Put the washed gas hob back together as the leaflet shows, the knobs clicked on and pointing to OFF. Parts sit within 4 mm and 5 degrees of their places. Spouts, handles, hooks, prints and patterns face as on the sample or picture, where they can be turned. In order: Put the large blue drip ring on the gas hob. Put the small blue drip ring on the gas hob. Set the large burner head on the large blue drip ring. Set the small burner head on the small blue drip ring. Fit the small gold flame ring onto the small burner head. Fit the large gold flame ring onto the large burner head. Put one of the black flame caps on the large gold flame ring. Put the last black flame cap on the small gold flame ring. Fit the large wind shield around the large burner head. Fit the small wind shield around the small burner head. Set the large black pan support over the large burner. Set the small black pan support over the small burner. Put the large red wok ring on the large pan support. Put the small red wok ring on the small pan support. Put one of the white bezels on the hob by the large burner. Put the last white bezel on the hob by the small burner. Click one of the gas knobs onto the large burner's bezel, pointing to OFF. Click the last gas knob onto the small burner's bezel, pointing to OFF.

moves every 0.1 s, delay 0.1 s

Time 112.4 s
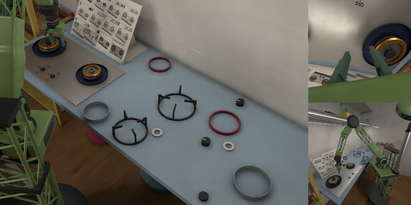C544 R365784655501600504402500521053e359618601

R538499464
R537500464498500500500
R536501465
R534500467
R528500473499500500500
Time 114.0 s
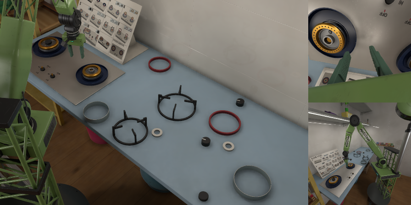C544 R396783627500600500403500523053e384612589

B495492464
B494491457
B493490451
B493488445
B493486439
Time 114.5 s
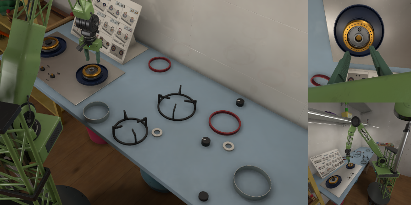C544 R421784615500600500407500537053e404612579

B492484434
B493482430
B493480427
B493479423
B495478420
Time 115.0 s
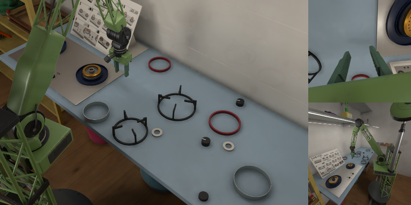C544 R463784587500600500420500559053e437612557

B497477418
B498476418
B499475417
B500475417
B502476417
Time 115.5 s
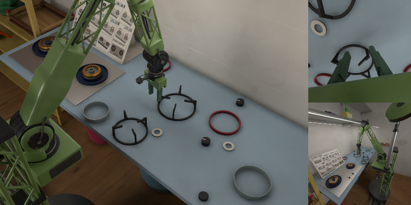C544 R505783541500600500442500581053e471612521

B504477419
B504478421
B505479424
B507481428
B508483432
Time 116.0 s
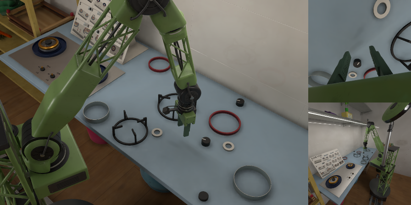C544 R534783488500600500469500595053e495612479

B507485436
B507487441
B507489447
B506490453
B506492459
